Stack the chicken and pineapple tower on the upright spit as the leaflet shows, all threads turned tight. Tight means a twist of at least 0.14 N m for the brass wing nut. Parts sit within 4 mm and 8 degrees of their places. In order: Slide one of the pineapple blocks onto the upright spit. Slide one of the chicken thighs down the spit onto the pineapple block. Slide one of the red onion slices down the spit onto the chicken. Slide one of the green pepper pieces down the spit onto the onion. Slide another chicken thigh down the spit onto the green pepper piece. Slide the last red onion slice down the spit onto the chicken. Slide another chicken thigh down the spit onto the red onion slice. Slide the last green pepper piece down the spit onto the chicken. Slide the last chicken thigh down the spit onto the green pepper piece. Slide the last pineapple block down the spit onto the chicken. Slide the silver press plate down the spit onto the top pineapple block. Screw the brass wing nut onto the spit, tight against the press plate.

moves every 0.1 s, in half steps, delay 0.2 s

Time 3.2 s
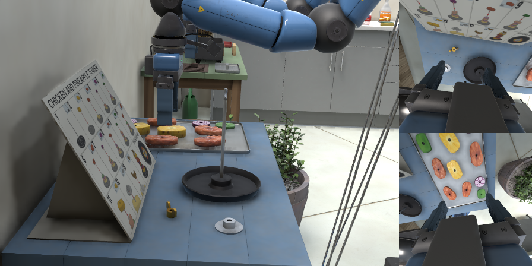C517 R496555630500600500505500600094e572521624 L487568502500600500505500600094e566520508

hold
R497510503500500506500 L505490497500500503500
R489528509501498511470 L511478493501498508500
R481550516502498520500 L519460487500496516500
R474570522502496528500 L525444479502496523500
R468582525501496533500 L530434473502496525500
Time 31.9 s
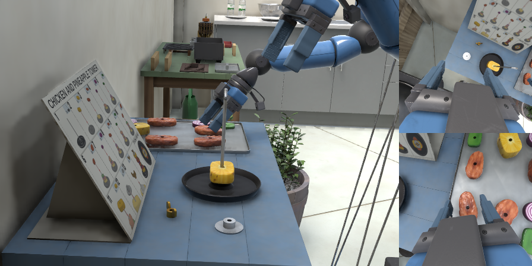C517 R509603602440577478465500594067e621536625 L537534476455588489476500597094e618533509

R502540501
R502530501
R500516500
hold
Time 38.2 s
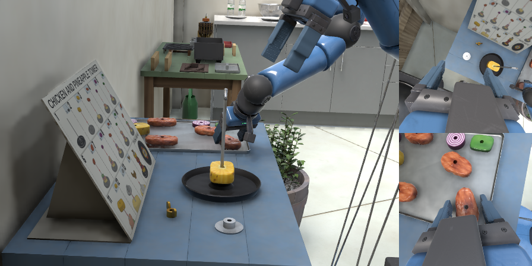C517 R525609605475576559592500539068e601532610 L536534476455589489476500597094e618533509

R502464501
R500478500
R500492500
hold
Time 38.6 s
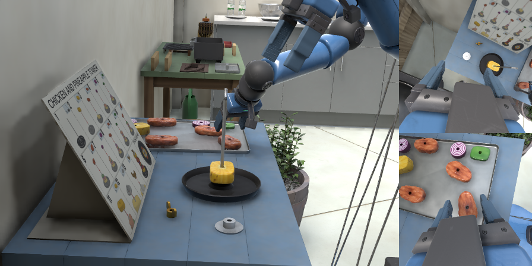C517 R525600605475577559592500539068e604533612 L537534476455588489476500597094e618533509

hold
hold
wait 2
R497500500500492500500
R496500499500484500500
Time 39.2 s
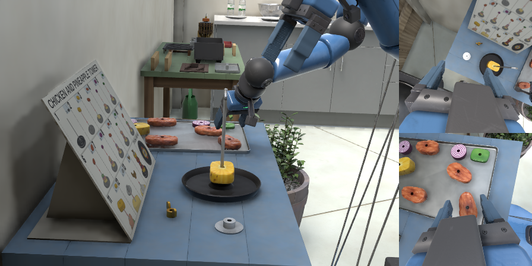C517 R525600605475576559592500539068e604533612 L537534476455588489476500597094e618533509

R496498499500476500500
R496498499500470500500
R496500499500466500500
R494500498498464499500
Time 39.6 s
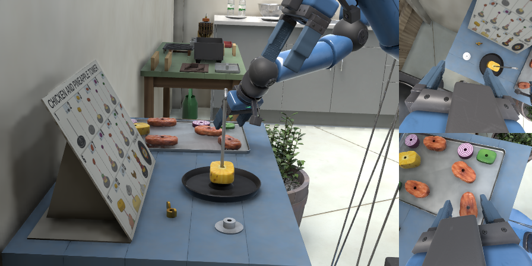C517 R524600604465577554584500554068e609534615 L536534476455589489476500597094e618533509

R494498498498464499500
R494498498500464500500
R495500496500462500500
R495500496498464499500
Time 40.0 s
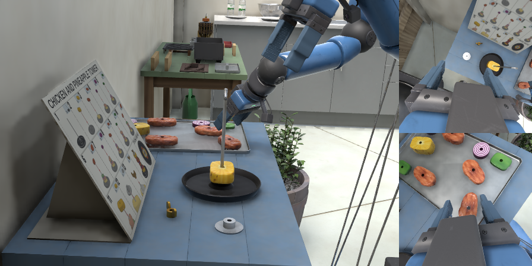C517 R523599604452577542566500575068e616536621 L537534476455588489476500597094e618533509

R495500496498464499500
R498498496500464500500
R498500496500464500500
R497500495498464499497
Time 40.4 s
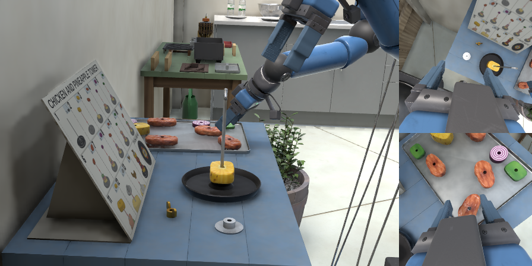C517 R522599603443578527543500590068e623536625 L537534476455588489476500597094e618533509

R497498495498462499497
R500500497500462500500
R498500496500464500500
R498500496500464500500
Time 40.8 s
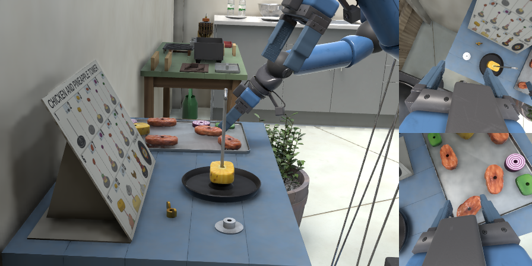C517 R521599602438578510516500599068e629536627 L536534476455588489476500597094e618533509

R498498496500464500500
R501500496501464498500
R501500496501462498500
R501500496500462500500
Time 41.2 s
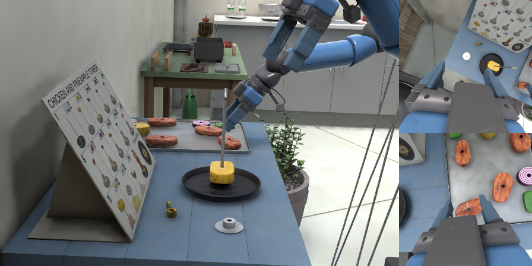C517 R521599601439579493488500599065e632536628 L537534476455588489476500597094e618533509

R501498496500464500500
R501500496500464500500
R501500496500462500500
R502500494500462500500
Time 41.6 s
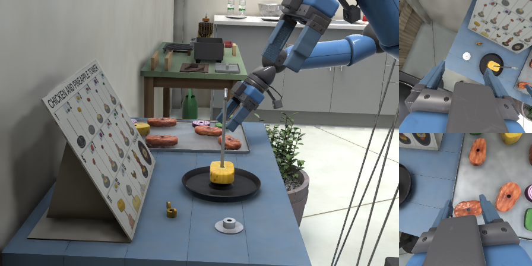C517 R521599600443579476461500592065e632536626 L537534476455588489476500597094e618533509

R504500495500462500500
R503500497500464500500
R503500497502464501500
R504500498502462501500
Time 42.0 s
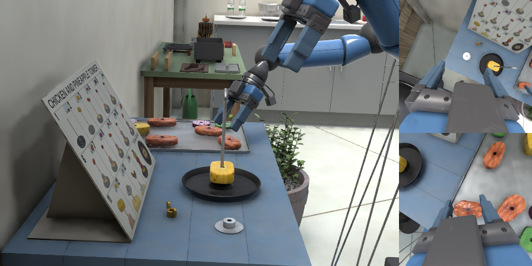C517 R522599599452578461437501578065e628536625 L537534476455588489476500597094e618533509

R504500498500462500500
R504500498500464500500
R504500498500464500500
R506500500500464500500
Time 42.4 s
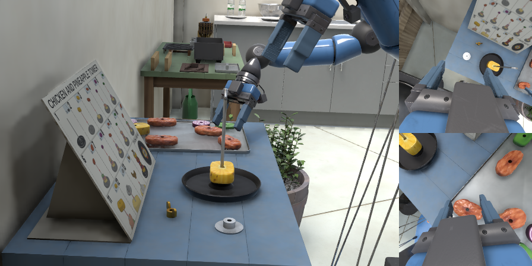C517 R522599598464578449418500557065e621536625 L537534476455588489476500597094e618533509

R506500500498464499500
R504500498498462499500
R506500500500462500500
R504500501500464500500
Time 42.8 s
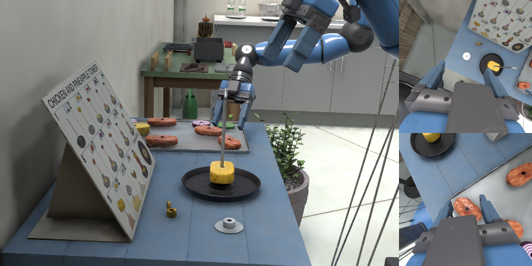C517 R524600598480578440405500532065e613535626 L537534476455588489476500597094e618533509

R506500500498464499500
R507500501497464500500
R506500502499464502500
R506500502500464500500
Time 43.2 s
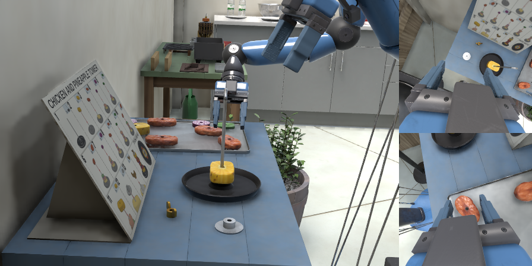C517 R525600598497577436400500505065e603534627 L536534476455588489476500597094e618533509

R506498502500464500500
R506498502500464500500
R506500502501466498500
R503500503501470498500
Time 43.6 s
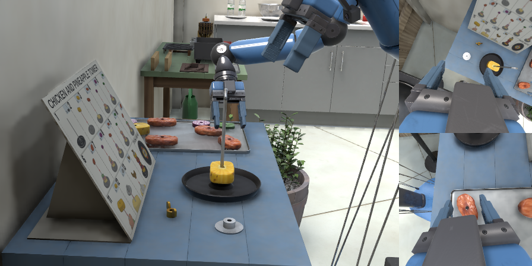C517 R526600599514577437403499477065e594531628 L536534476455588489476500597094e618533509

R503500503500478500500
R502498501500486500500
hold
R502500501500498500500
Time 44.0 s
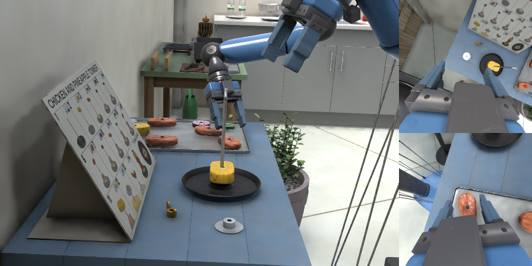C517 R527600599525577441408500460065e587528628 L536534476455589489476500597094e618533509

hold
R500500500
hold
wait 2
R501514498
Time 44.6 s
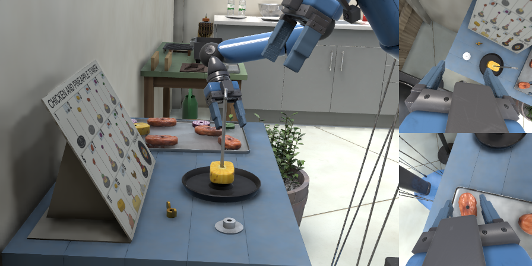C517 R527600599526577441409500460065e587528628 L536534476455589489476500597094e618533509

R501532498
R500540500
R500542500
R502538501
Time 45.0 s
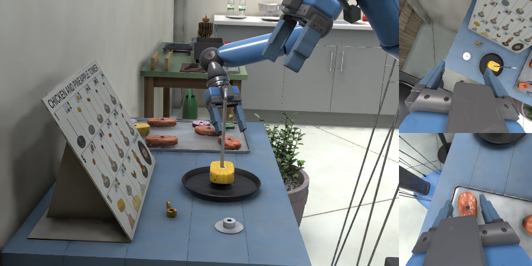C517 R527606599526576441409500460065e584527628 L537534476455588489476500597094e618533509

R500530500
R500516500
hold
hold
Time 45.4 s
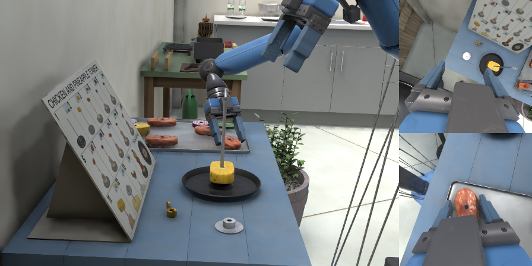C517 R527612599526576441408500460065e579524628 L536534476455589489476500597094e618533509

R502500501500500500488
hold
hold
hold
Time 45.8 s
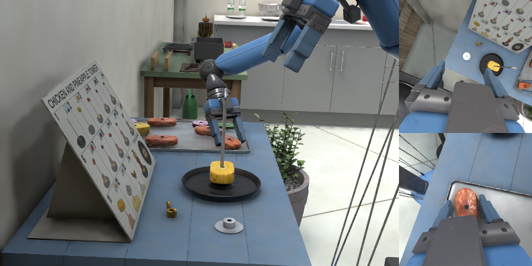C517 R527612599526577441408500460065e579524628 L537534476455588489476500597094e618533509

hold
hold
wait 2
R498480493500502500500
R496460486500504500500
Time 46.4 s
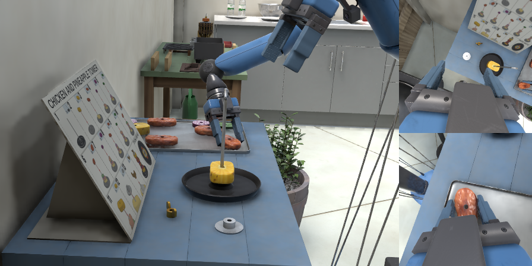C517 R527612599526577441408500460055e579524628 L536534476455588489476500597094e618533509

R493442471500506500500
R492432457500508500500
R492438454498508499500
R494452461498506499500
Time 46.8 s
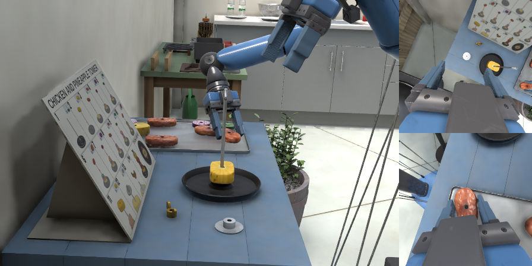C517 R525603595524577440407500463055e587528626 L536534476455589489476500597094e618533509

R495472478
hold
hold
hold
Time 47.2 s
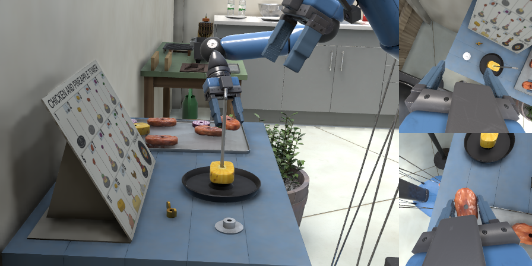C517 R524594588522577440406500466055e589529624 L537534475455588489476500597094e618533509

R497480482499504502500
R494460464499506502500
R493446447500508500500
R489436436500512500500
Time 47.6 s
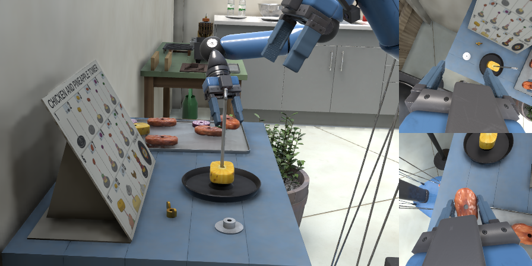C517 R524591585520576439405500468055e590530624 L536534476455589489476500597094e618533509

R487430429498514499500
R488430424498512499500
R489430423500512500500
R489430423500514500500
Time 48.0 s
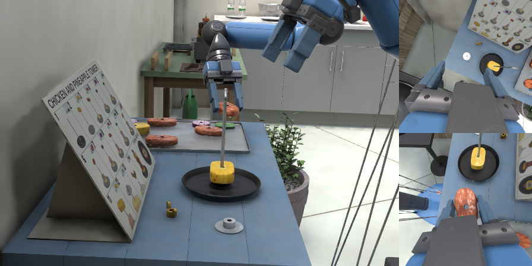C517 R521578571515576437403500476055e591530619 L537534476455588489476500597094e618533509

R489432423497514500500
R490434421497512500500
R492436420500512500500
R491438417500514500500
